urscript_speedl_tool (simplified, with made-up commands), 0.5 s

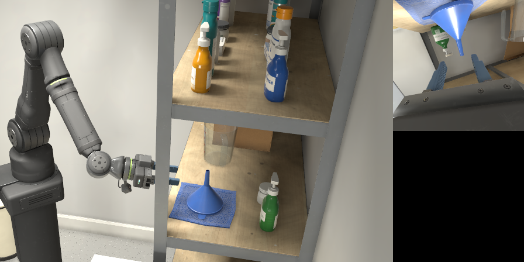R -17 817 1173, 98 18 10, -10 0 99, 56. Camera 936, 3 49 87, 100 -6 0

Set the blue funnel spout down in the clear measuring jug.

speedl(in_tool([0.006, 0.006, 0.066, 0.00, 0.00, 0.00]), a=5)
rq_move(162)
